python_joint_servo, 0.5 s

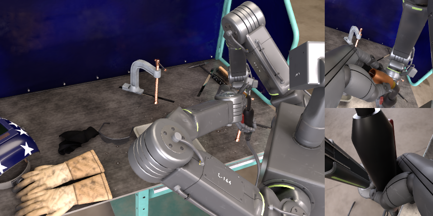R joints 141 3 135 136 -146 -58 -111, 181 -307 1121, -78 4 -62, 44 74 -50, 0, tips 14 33 102, 19 44 104, 6 47 104, -8 36 46, -18 35 43. L joints 124 16 -94 132 -128 27 -25, 244 -195 1319, -50 -74 -46, -85 51 10, 10, tips 15 -30 104, 20 -54 106, 4 -50 104, -9 -36 47, -18 -35 43. Torso joints 843. Camera 180 677 1913, 26 -74 -62, -93 -37 5
right.servo_j([2.456, 0.050, 2.362, 2.374, -2.553, -1.018, -1.939])
right.gripper.move(0.000)
right.move_thumb(0.014, 0.033, 0.102)
right.move_index(0.019, 0.044, 0.104)
right.move_middle(0.006, 0.047, 0.104)
right.move_ring(-0.008, 0.036, 0.046)
right.move_little(-0.018, 0.035, 0.043)
left.servo_j([2.165, 0.272, -1.638, 2.298, -2.238, 0.479, -0.437])
left.gripper.move(0.010)
left.move_thumb(0.015, -0.030, 0.104)
left.move_index(0.020, -0.054, 0.106)
left.move_middle(0.004, -0.050, 0.104)
left.move_ring(-0.009, -0.036, 0.047)
left.move_little(-0.018, -0.035, 0.043)
torso.move(0.843)

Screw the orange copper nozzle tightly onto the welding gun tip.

right.servo_j([2.456, 0.039, 2.365, 2.376, -2.556, -1.016, -1.935])
right.move_thumb(0.015, 0.050, 0.095)
right.move_index(0.018, 0.038, 0.101)
right.move_middle(0.004, 0.029, 0.091)
right.move_ring(-0.009, 0.036, 0.047)
right.move_little(-0.018, 0.034, 0.044)
left.servo_j([2.119, 0.283, -1.630, 2.307, -2.321, 0.476, -0.456])
left.gripper.move(0.000)
left.move_thumb(0.011, -0.056, 0.091)
left.move_index(0.017, -0.036, 0.098)
left.move_middle(0.004, -0.038, 0.098)
left.move_little(-0.018, -0.035, 0.044)
